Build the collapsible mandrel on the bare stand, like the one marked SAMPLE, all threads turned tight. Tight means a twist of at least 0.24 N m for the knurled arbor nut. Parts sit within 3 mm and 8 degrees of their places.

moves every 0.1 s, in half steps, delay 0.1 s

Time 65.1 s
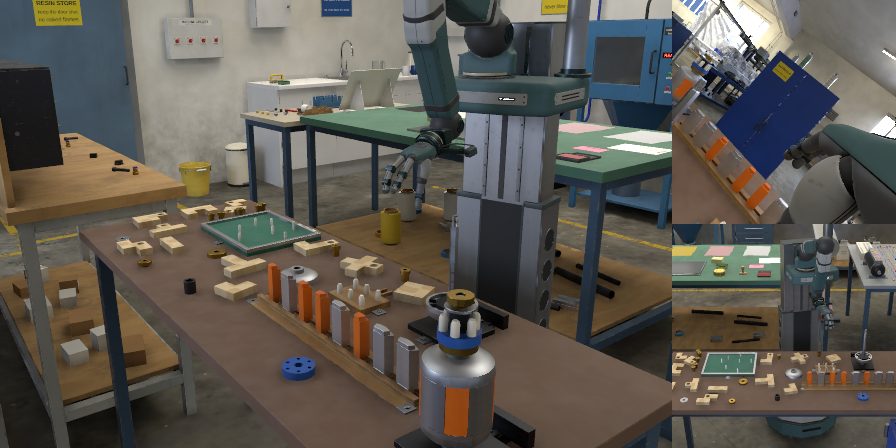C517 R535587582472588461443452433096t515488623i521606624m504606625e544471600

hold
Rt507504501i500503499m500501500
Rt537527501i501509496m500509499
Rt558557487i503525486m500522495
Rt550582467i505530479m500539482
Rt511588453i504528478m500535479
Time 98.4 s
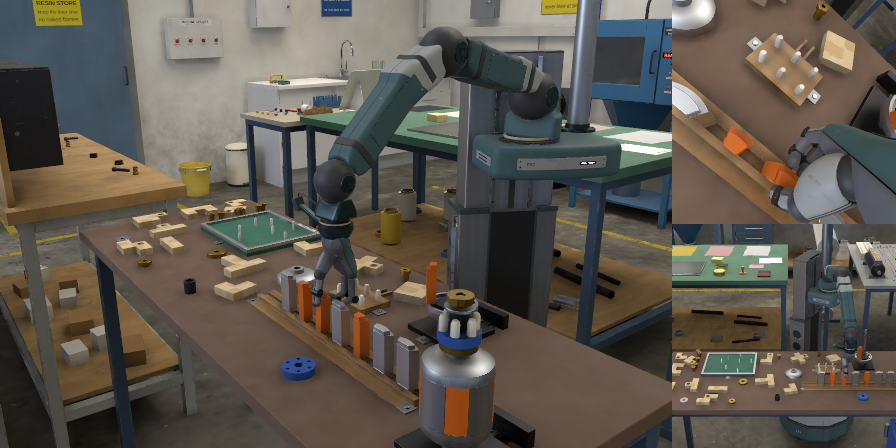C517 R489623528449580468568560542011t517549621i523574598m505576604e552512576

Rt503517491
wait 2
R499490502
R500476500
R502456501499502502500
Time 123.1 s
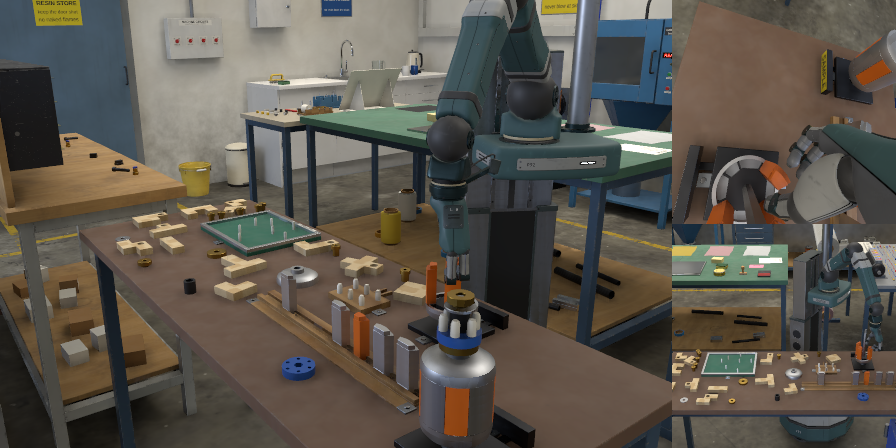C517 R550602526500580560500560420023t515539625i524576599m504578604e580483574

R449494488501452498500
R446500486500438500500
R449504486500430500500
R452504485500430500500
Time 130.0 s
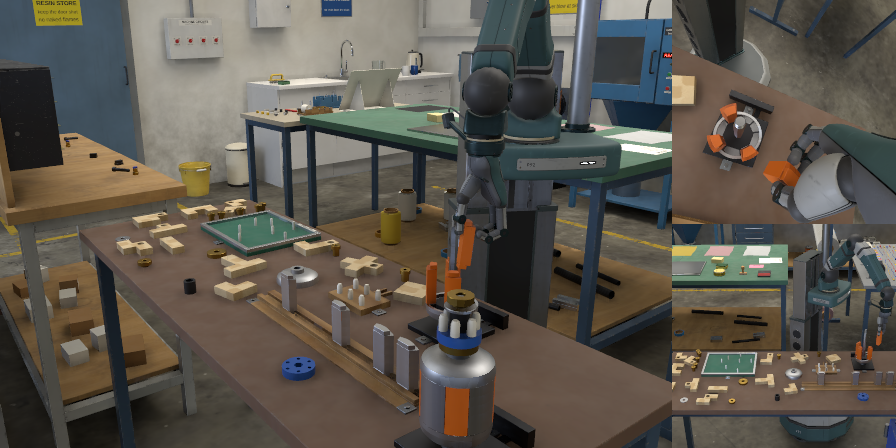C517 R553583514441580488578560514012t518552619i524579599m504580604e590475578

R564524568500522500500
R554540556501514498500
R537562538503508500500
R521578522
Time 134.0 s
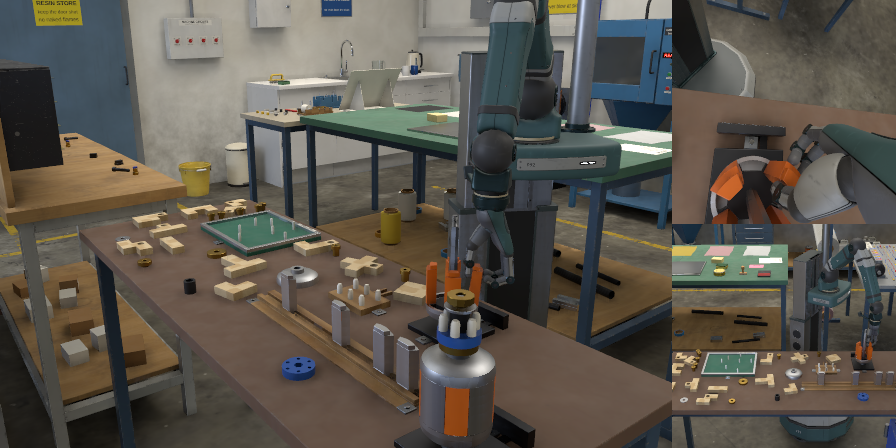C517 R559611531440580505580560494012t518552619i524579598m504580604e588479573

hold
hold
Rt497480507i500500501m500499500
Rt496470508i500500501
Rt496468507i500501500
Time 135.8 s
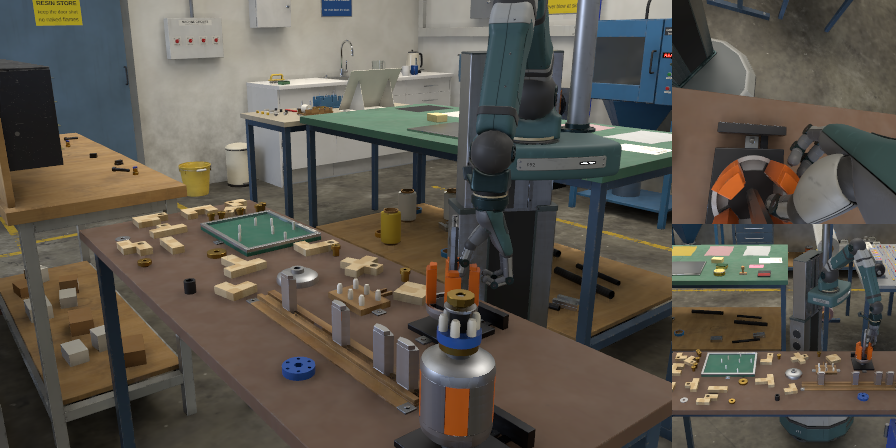C517 R559611531440580505580560494024t514540624i524578598m504580604e588480573

R503452500
R501432498500498500500
R496410492500492500500
R488402482500486500500
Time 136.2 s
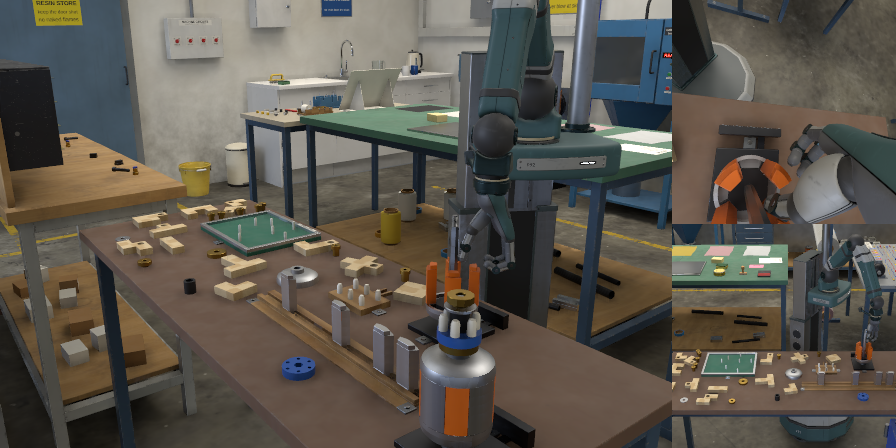C517 R559601531440580504580560494025t515539625i524578598m504580604e591474578

R478420465500482500500
R469448451500478500500
R456482434501472498500
R444508423500468500500
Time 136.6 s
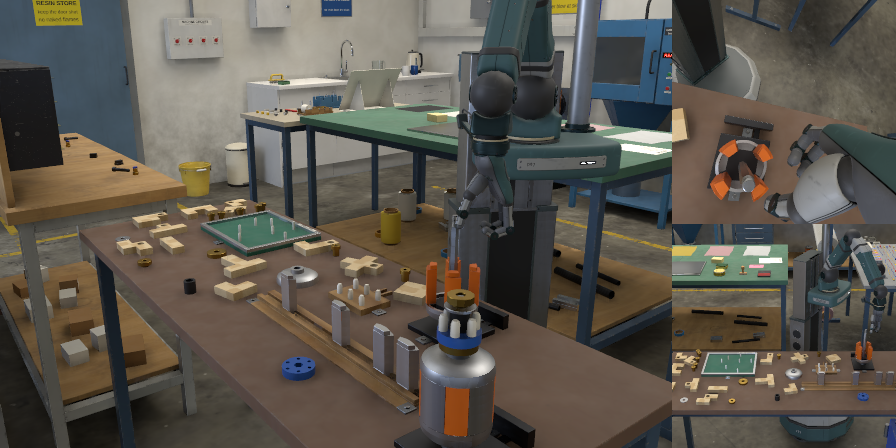C517 R555585524440580496580560505025t515539625i524578598m504580604e592470584

R434524421500466500500
R426530428500466500500
R416534442500468500500
R407536455497470500500
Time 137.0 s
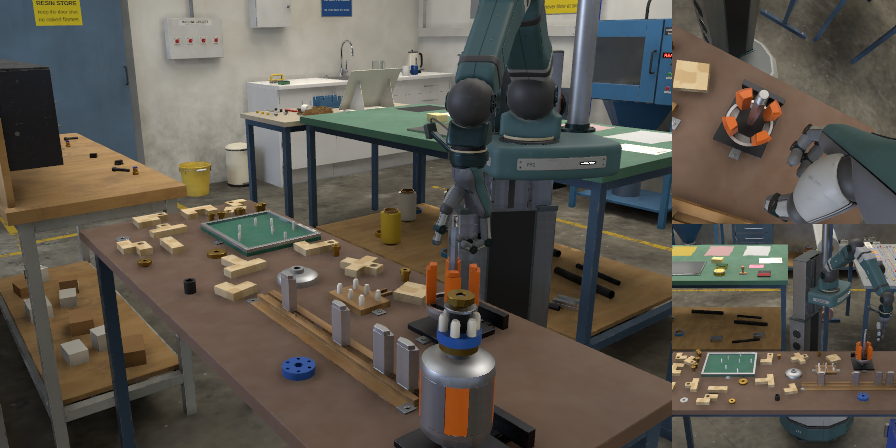C517 R542588507443580482576560525025t515539625i524578598m504580604e585481573

R400536478497472500500
R398536501497474500500
R400534522499476502500
R404532537499478502500
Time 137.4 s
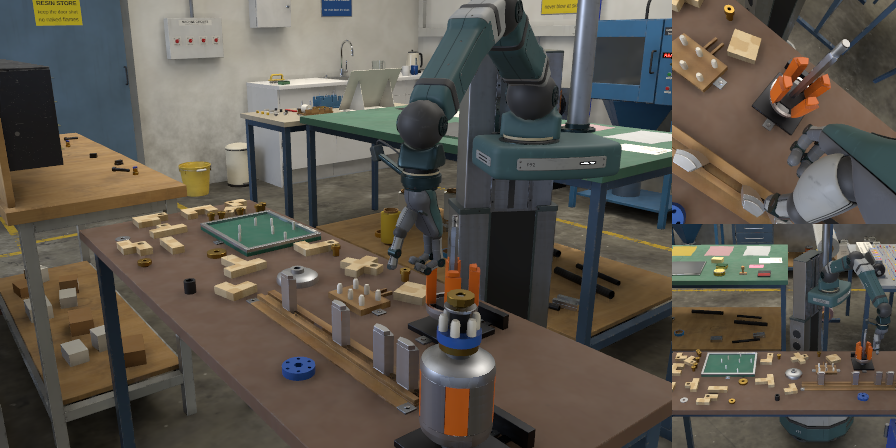C517 R521596502448580471570560540025t515539625i524578598m504580604e573495568

R411534549499484502500
R420538553499490502500
R440544543
R463548528500500500500
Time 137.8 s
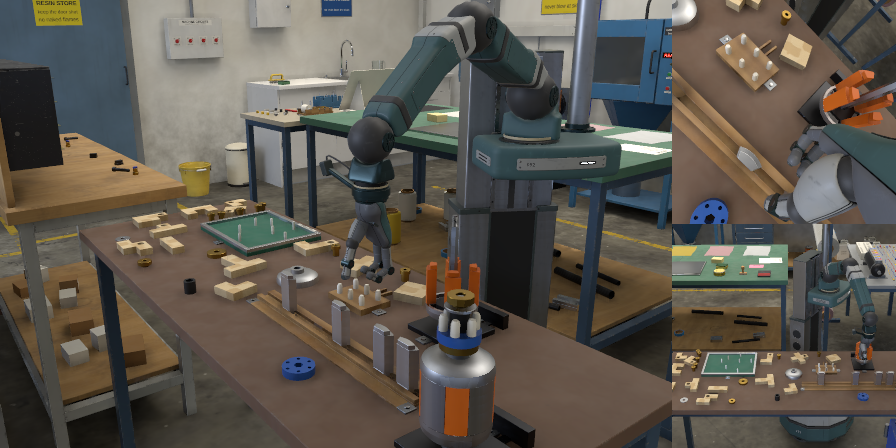C517 R502603511452580464564560548025t515539625i524578598m504580604e562501571

R483542513500502500500
R495530504
R500520500
R500512500
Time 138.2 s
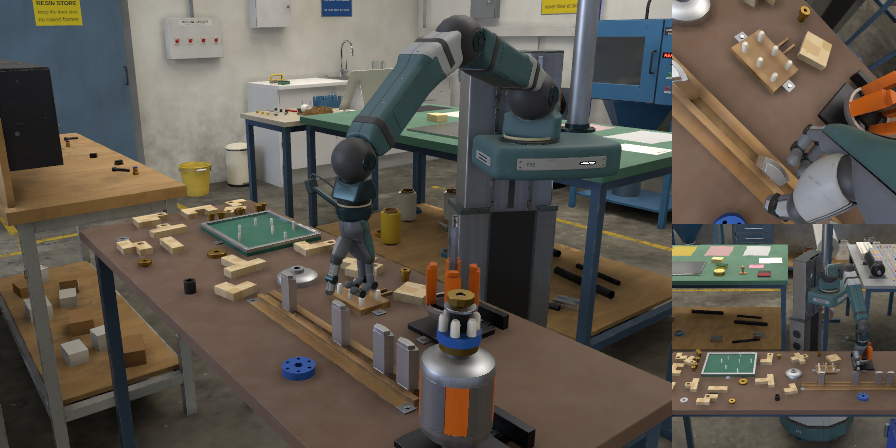C517 R497612515452580464564560548025t515539625i524578598m504580604e558507572

R500506500
hold
R502500501
hold
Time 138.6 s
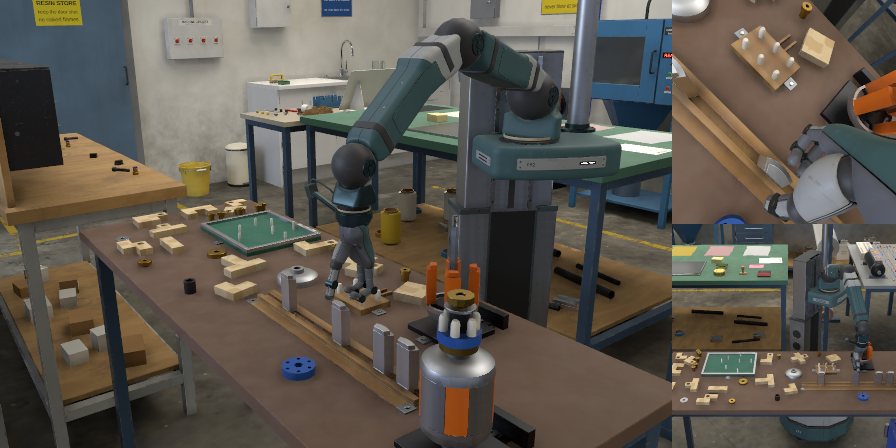C517 R497614515452580464564560548025t515539625i524578598m504580604e558508571

R500502500
R500516500
R500530500
R500532500
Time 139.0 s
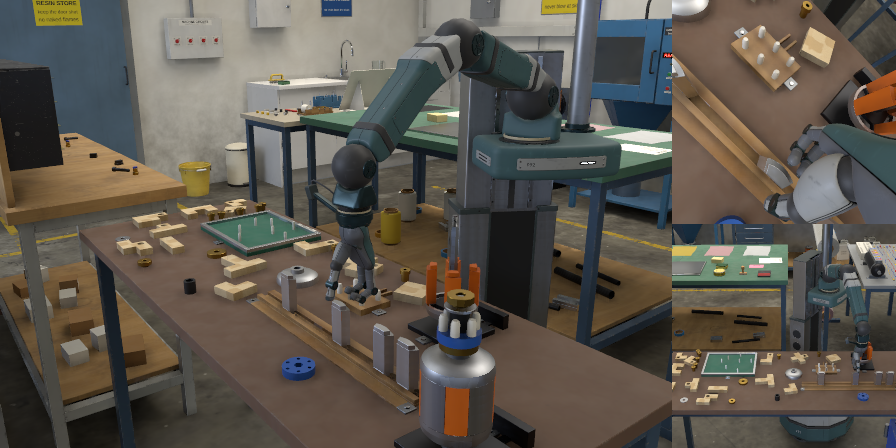C517 R497615515452580464564560548025t515539625i524578598m504580604e558509571

R502530501
R502522501
R498516499
R497510498
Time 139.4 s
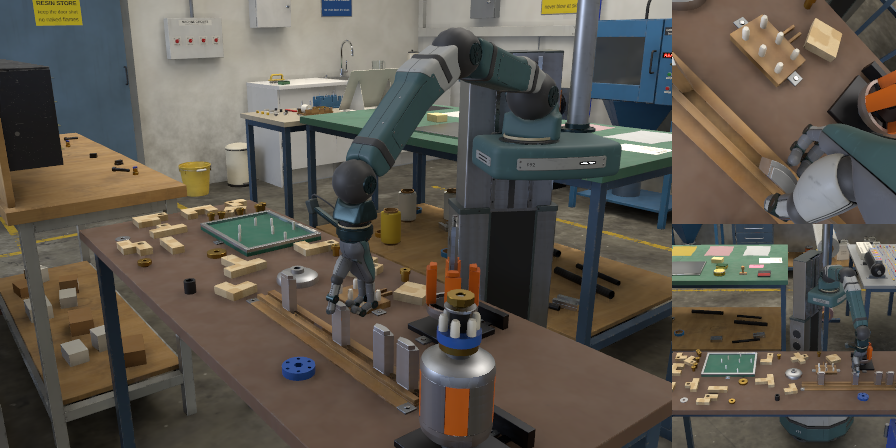C517 R497621515452580464564560548025t515539625i524578598m504580604e557513570

R497506498
hold
hold
hold
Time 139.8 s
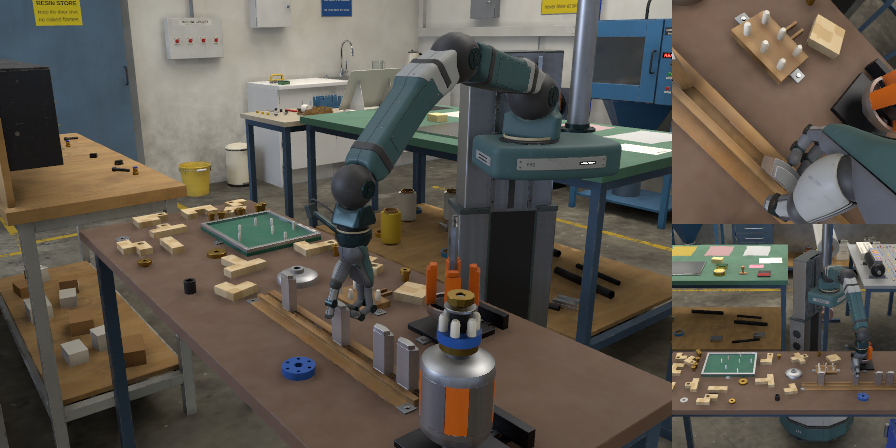C517 R497623514452580464564560548025t515539625i524578598m504580604e557515570

Rt503515494
hold
hold
Rt501505497
Rt501506497
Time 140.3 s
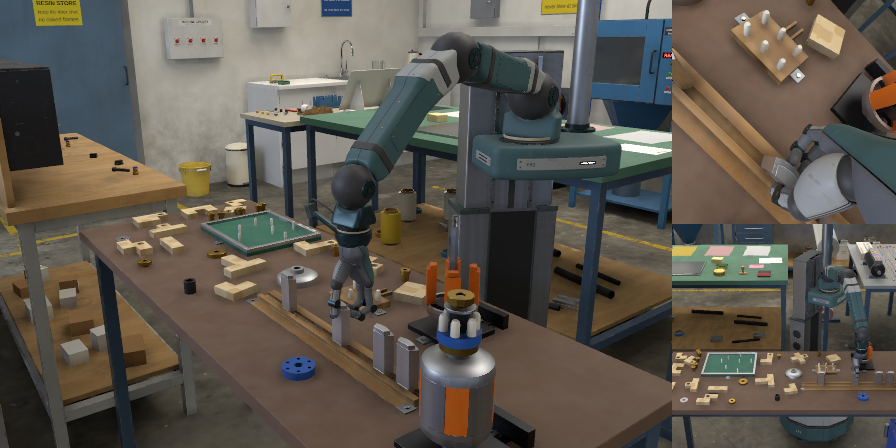C517 R497623514452580464564560548013t518551620i524579598m504580604e557514570

Rt501508495
Rt501509494
Rt501510494
Rt501511494
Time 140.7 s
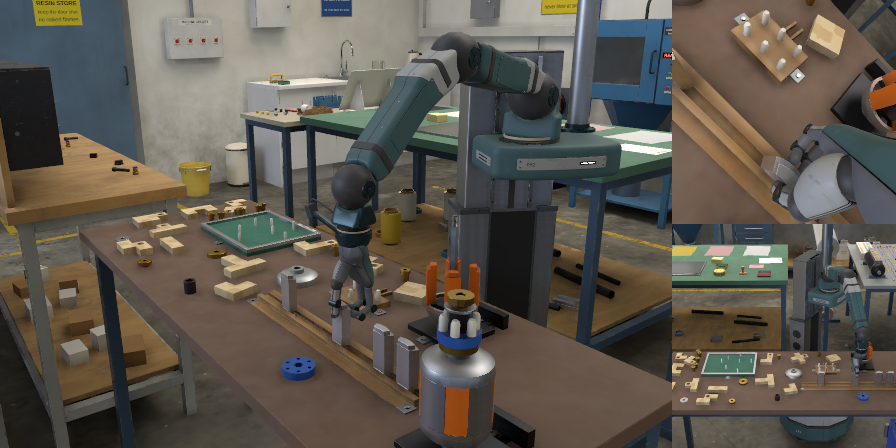C517 R497623514452580464564560548012t518553619i524579598m504581604e557514570

Rt502513493
hold
hold
R498488499
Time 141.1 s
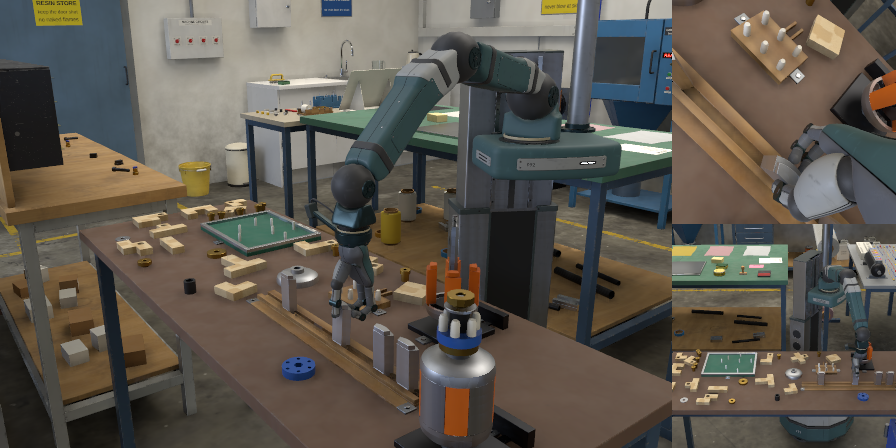C517 R497623514452580464564560548012t518554618i524580598m504582603e557514570

R500472500
R503446502
R513426507
R531412512
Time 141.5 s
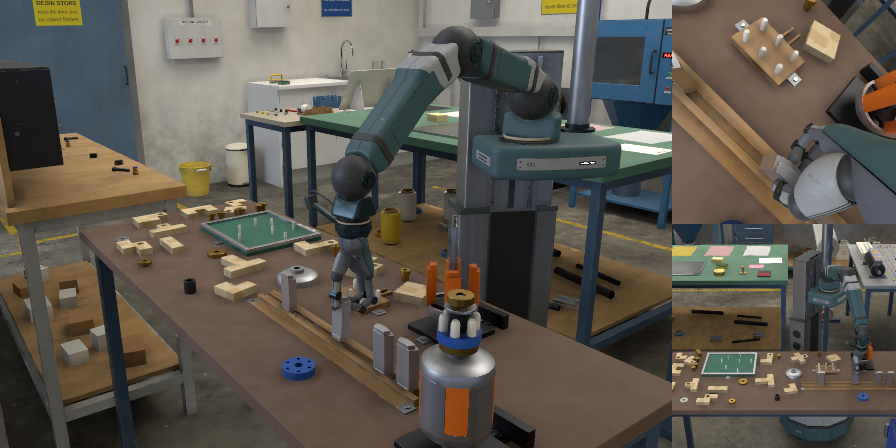C517 R497617514452580464564560548012t518555618i524581598m504582604e558510571

R549408518
R561406521
R566410525
R570414526
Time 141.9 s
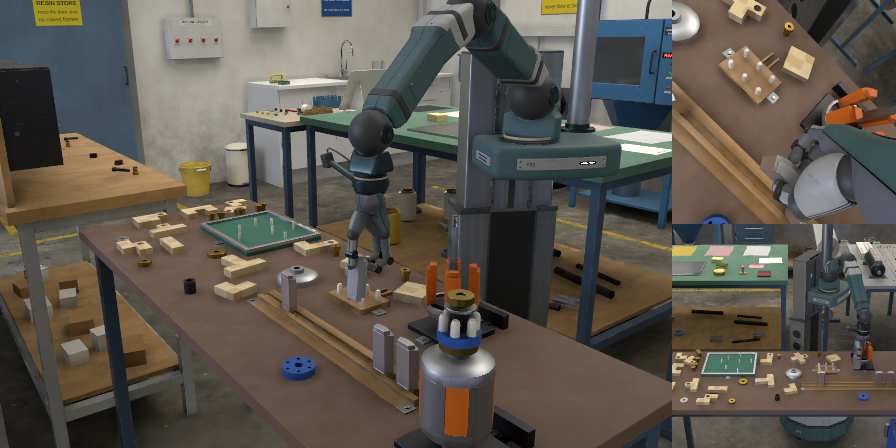C517 R506598518451579464564561548012t518555618i524581598m504583604e566492576

R572416527
R573416528501502498500
R573416528
R575418529
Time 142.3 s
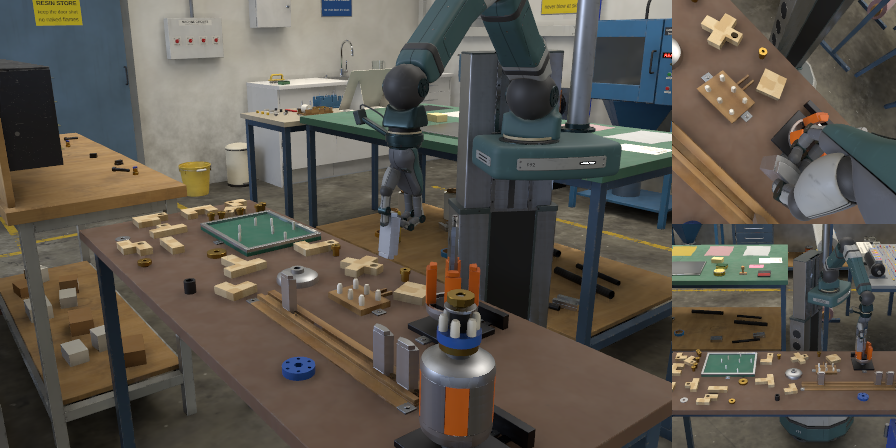C517 R521580524451579464564561547012t518555618i524581598m504583604e578475585

R577420530
R581426531501498498500
R584434530501496498500
R587452533501494498500
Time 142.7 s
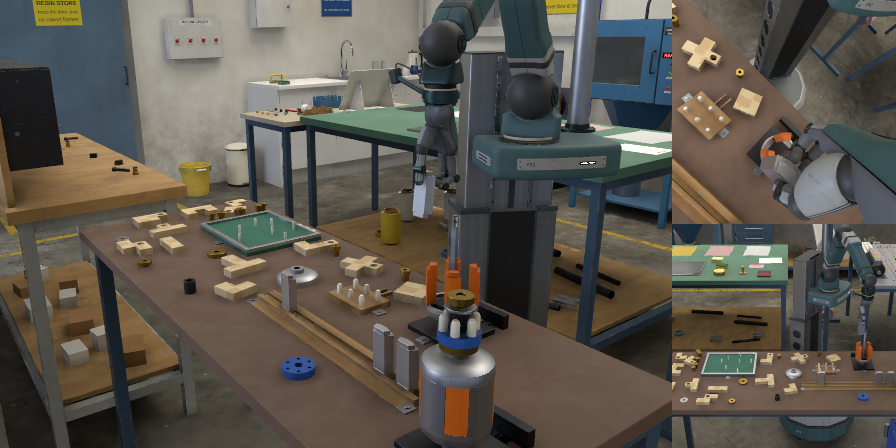C517 R538563530451579464564561547012t518555618i524581598m504583604e591463597

R586474532501494498500
R578508529501494498500
R569540524500494500500
R552574520
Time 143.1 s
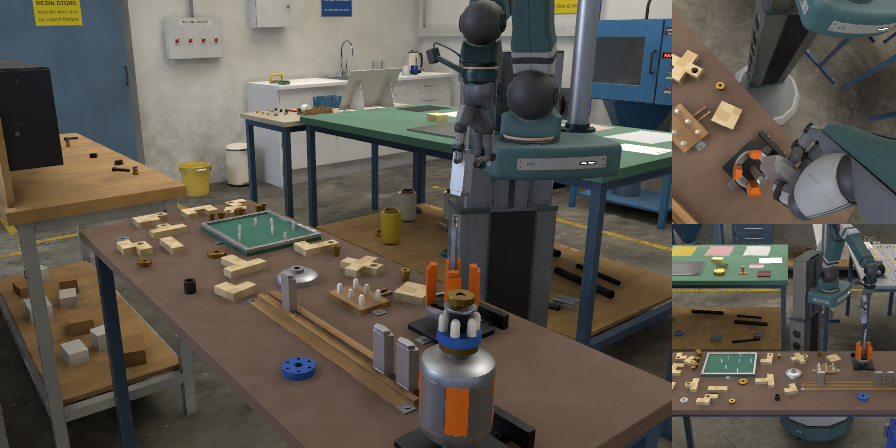C517 R556558536453580462562561550012t518555618i524581598m504583604e602457608

R538594515
R527606510
R518610506501502498500
R511610505
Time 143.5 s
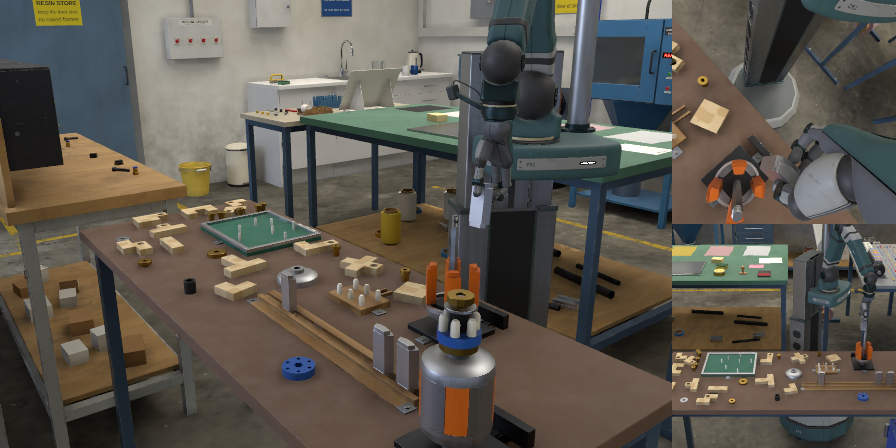C517 R565577540453579461561561551012t518555618i524581598m504583604e601459603

R505606503
R500590500500500500500
R497570498
R492544494500502500500
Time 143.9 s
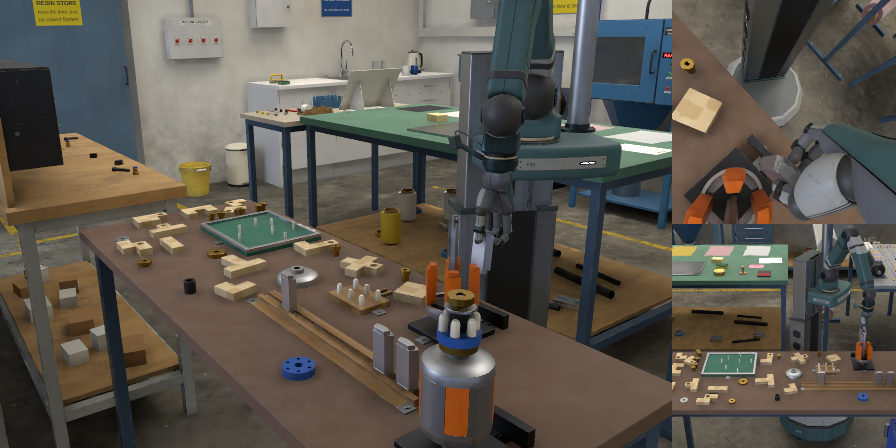C517 R566599540453580462562560550012t518555618i524581598m504583604e595467588

R489524492
R487512491500502500500
R490504493500502500500
R495500497
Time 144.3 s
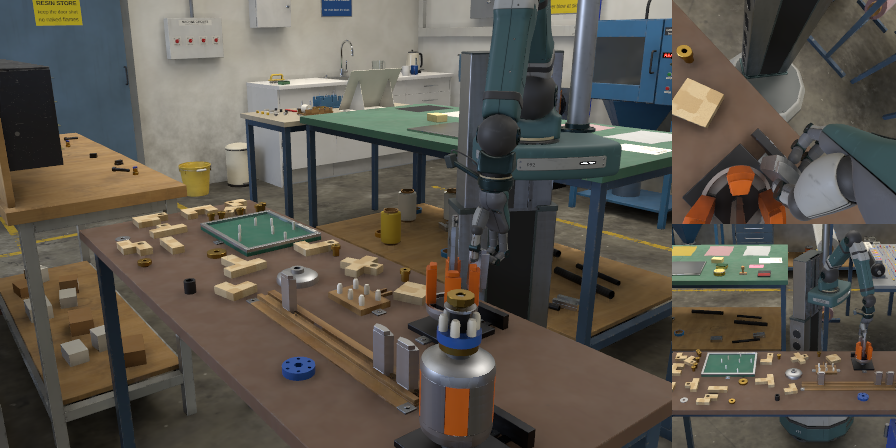C517 R564606538453580462563560549012t518555618i524581598m504583604e591471582

hold
hold
R492500497500502500500
R487502493
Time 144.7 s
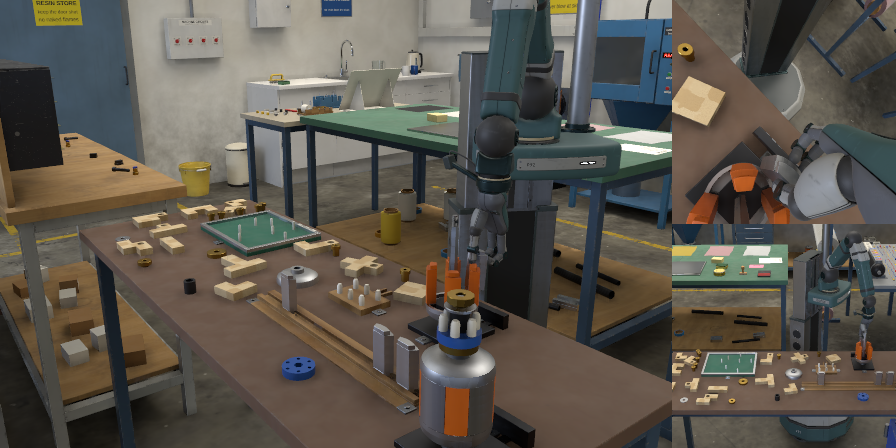C517 R563606538452580463563560549012t518555618i524581598m504583604e591472582

R487502493501502498500
R489502495501502498500
R492502494500502500500
R493502495
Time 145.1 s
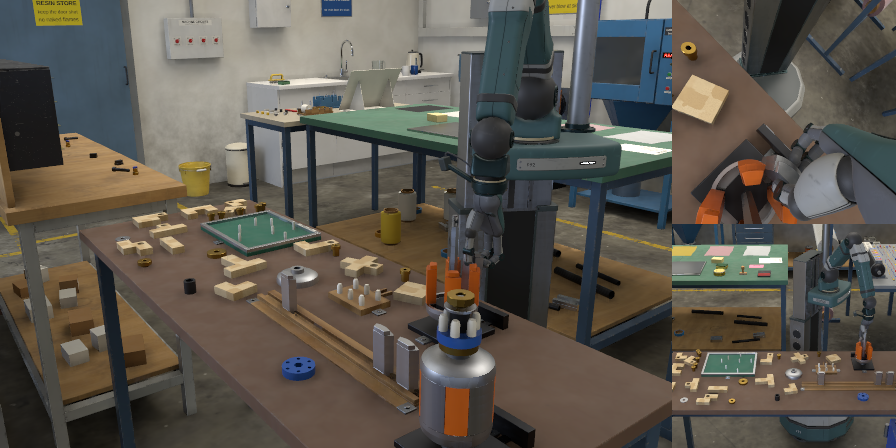C517 R560607537452580464564560548012t518555618i524581598m504583604e590473581

R495504497500502500500
R497504498
R498502499
R498502499
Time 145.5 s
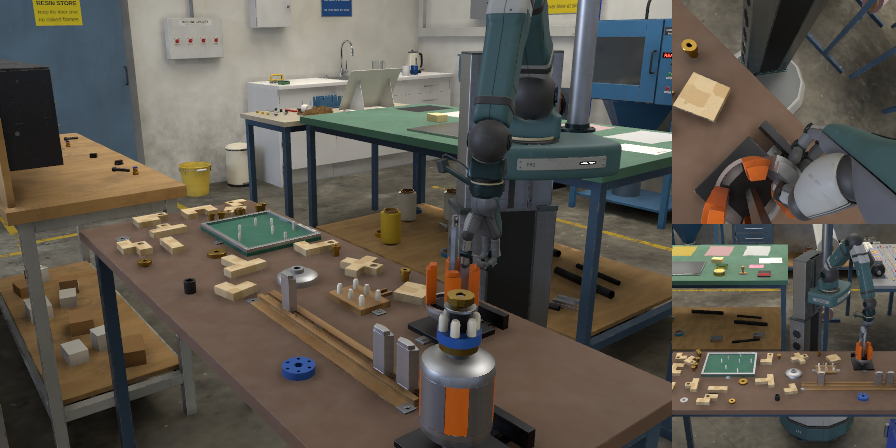C517 R559608536452580465564560548012t518555618i524581598m504583604e589474580

R500502500
R500502500
R502502501
R502502501
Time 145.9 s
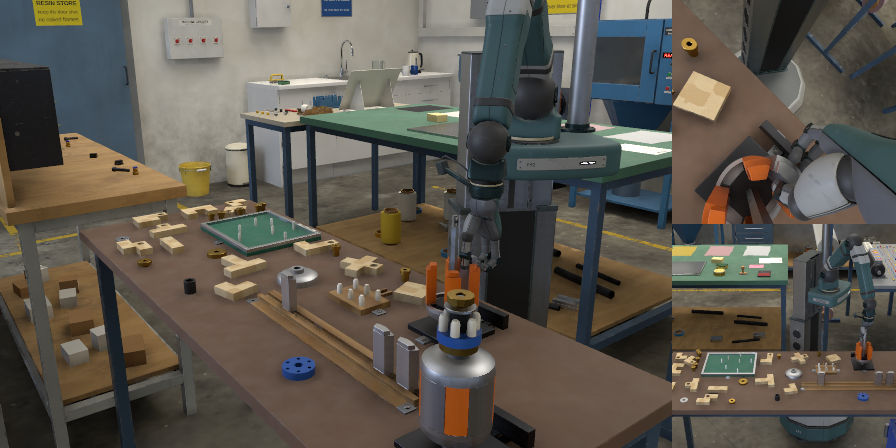C517 R559609536452580464564560547012t518555618i524581598m504583604e588474579

R502502501
R502502501
hold
hold
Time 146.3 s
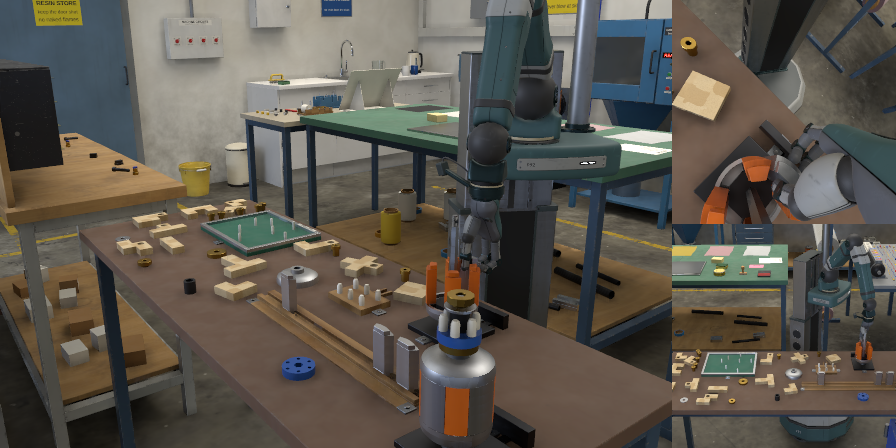C517 R559609536452580464564560547012t518555618i524581598m504583604e588474579

hold
R500504500
R498506499
R498506499
R498504499
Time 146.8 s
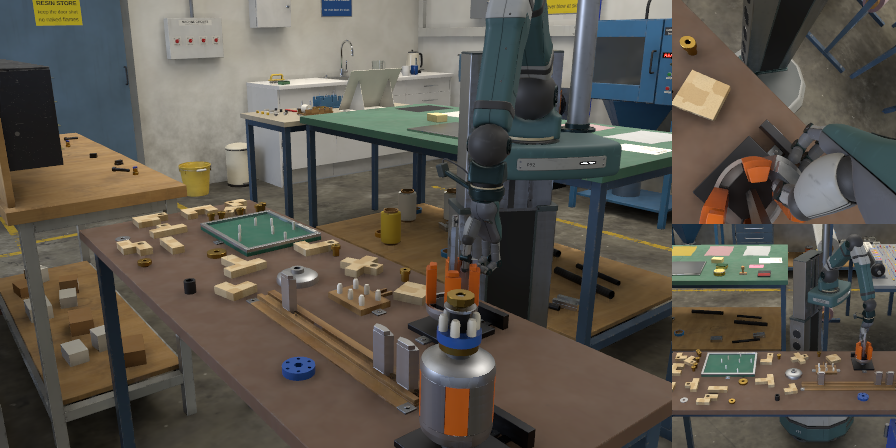C517 R559610536452580464564560547012t518555618i524581598m504583604e588475578

hold
hold
Rt498489505i500499500m500499500
Rt496472509
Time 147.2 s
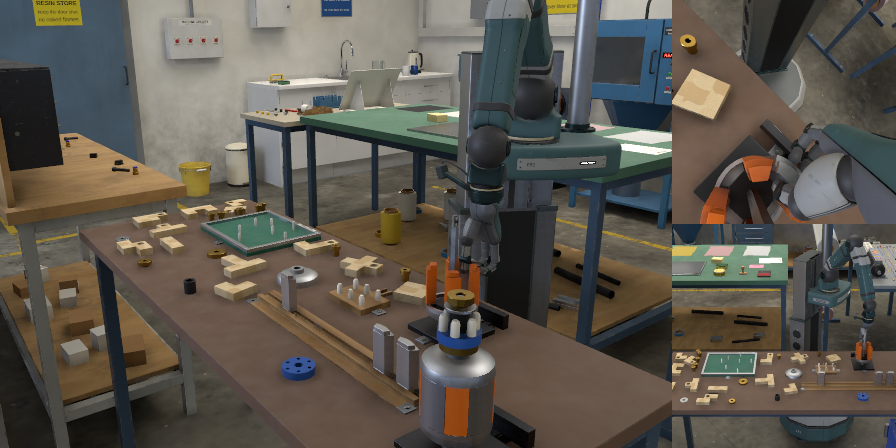C517 R559611536452580465564560548012t518554618i524581598m504582604e588475578

Rt496468508i500501500
Rt497482504i500501500m500501500
Rt500494501
R495500497t503503500
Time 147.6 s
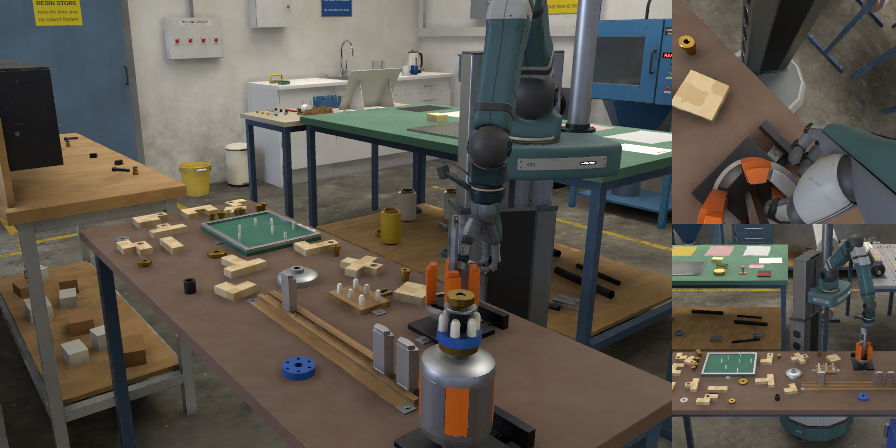C517 R560611536452580465564560548031t513535625i524581598m504582604e588475578

Rt506509498
Rt508511497
Rt507509497
Rt500502499
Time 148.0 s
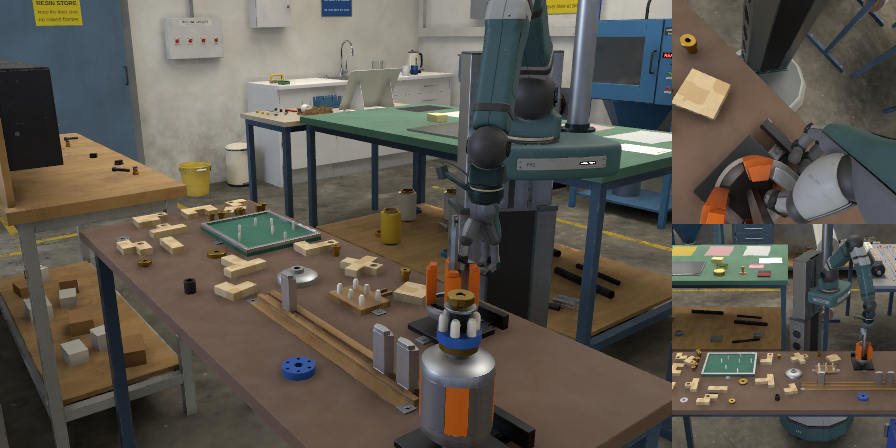C517 R559611536452580465564560548022t519544623i524581598m504583604e588476578

Rt496497501
Rt495495502
R500498500
R500490500
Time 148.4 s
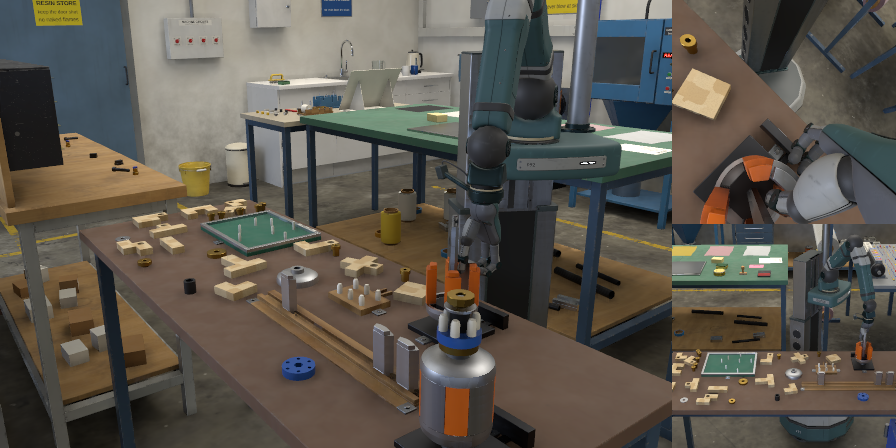C517 R559611536452580465564560548024t517543624i524581598m504583604e588476578

R502476501
R502454501
R502432501
R502412501500498500500
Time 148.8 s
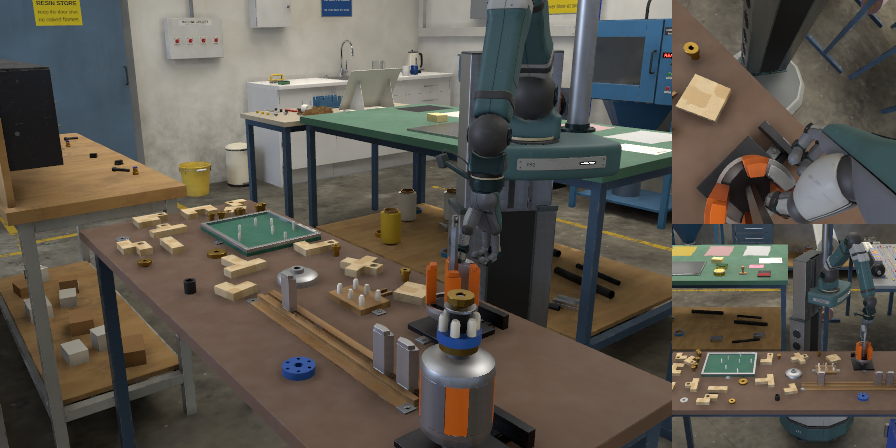C517 R559603536452580464564560547025t516542624i524581598m504583604e589472581

R498398499
R497392498500498500500
R495392497500496500500
R491392496500496500500
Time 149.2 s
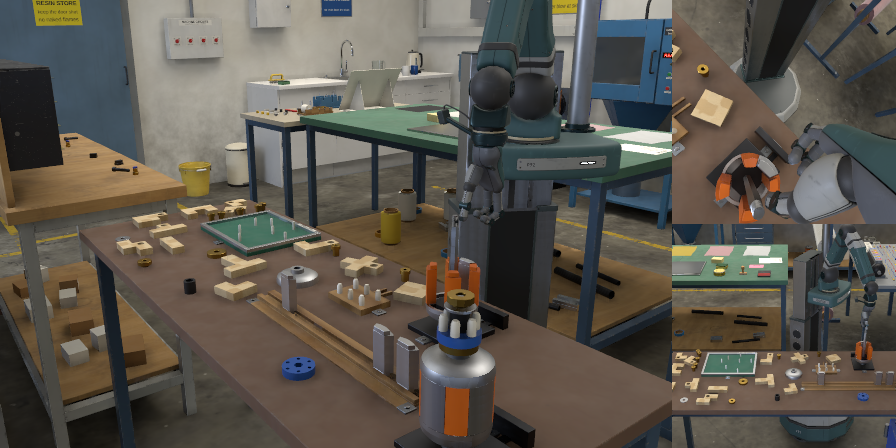C517 R559582535452580463563560549025t516541624i524581598m504583604e596463594

R486394492500496500500
R480406490
R471426489
R460466487500504500500
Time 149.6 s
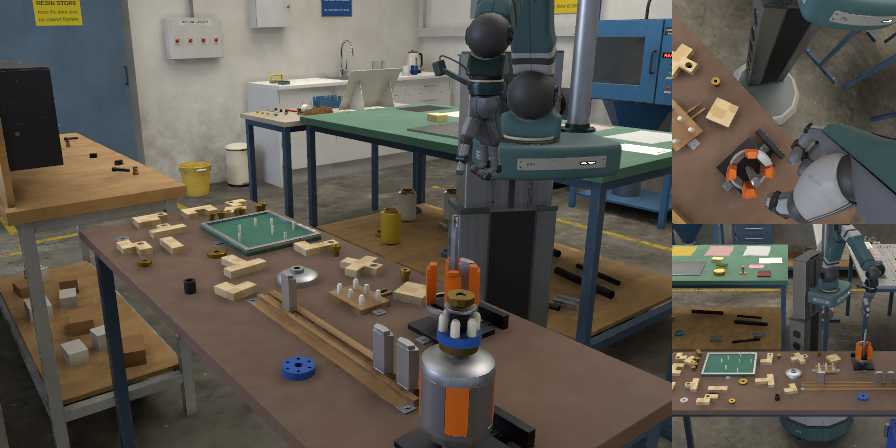C517 R556560534453580462562560550025t516541624i524581598m504583604e600458605

R451506482
R438540473500504500500
R430558464500504500500
R427566458500504500500
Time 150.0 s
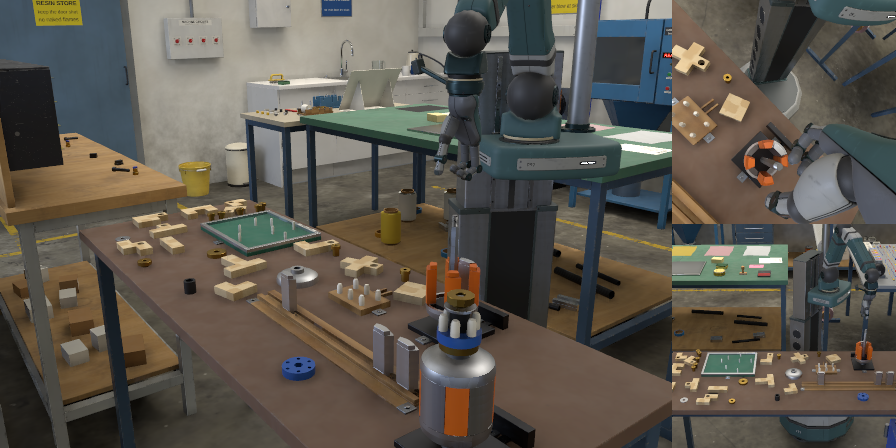C517 R544563530452580464564560549025t516541624i524581598m504583604e595461600

R429570452
R434570445499498502500
R440570440499496502500
R446570434499494502500
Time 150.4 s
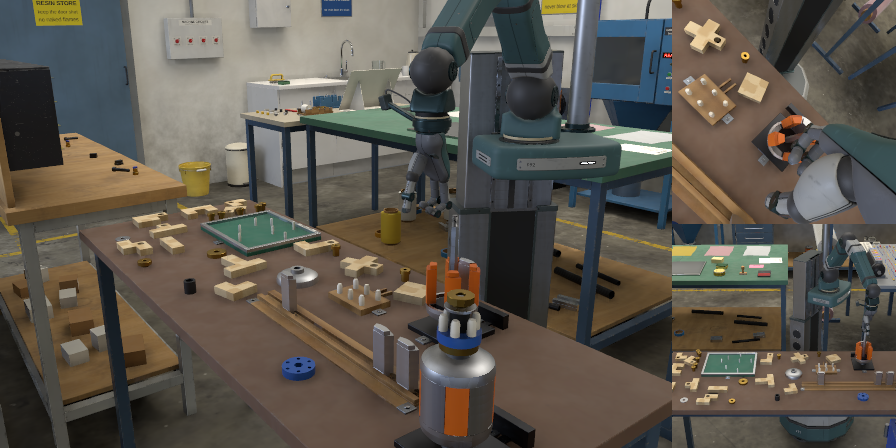C517 R529577519452580464564560549025t516541624i524581598m504583604e583472586

R452570429499494502500
R459568424499492502500
R465568421499490502500
R471572423499492502500
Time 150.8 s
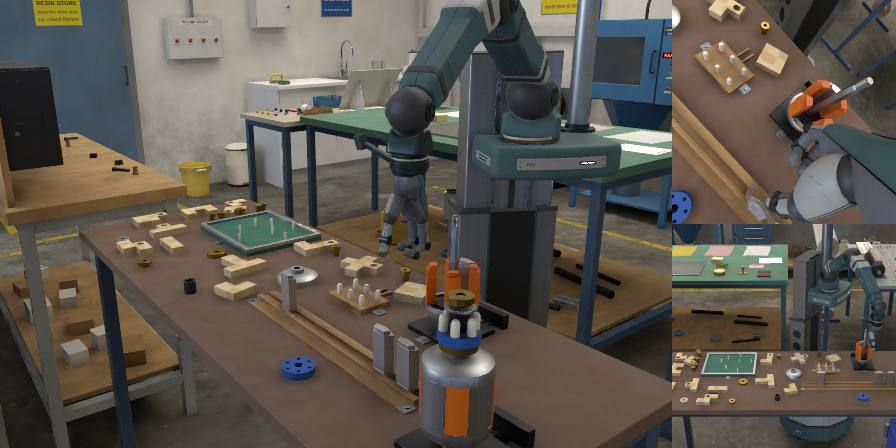C517 R519592504454580462561559552025t516541624i524581598m504583604e573489572

R475574428499494502500
R483568448
R492558470499496502500
R498544486
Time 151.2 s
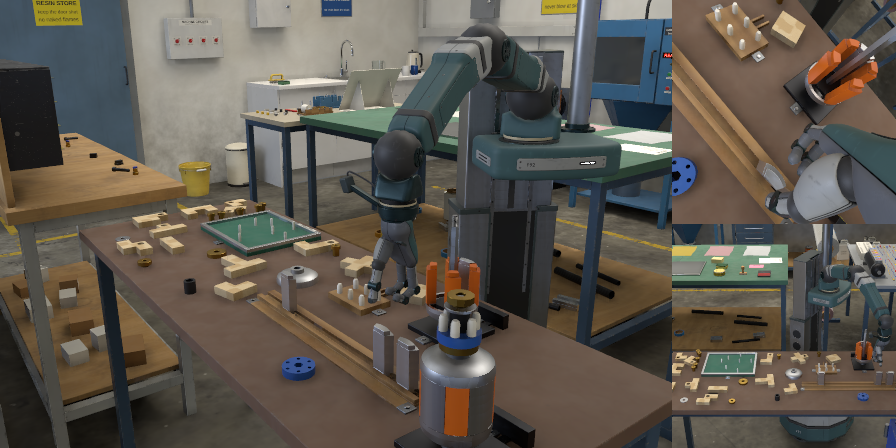C517 R514607491456580460560559554025t516541624i524581598m504583604e568511562

R499532494
R501520498
R500512500
hold
